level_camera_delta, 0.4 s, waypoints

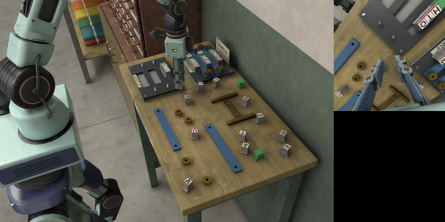R -17 687 899, -1 100 0, 20 0 98, 30. Base. Camera 1622, -6 68 73, 100 9 0

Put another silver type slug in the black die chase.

R516512462500458500500 B500500500
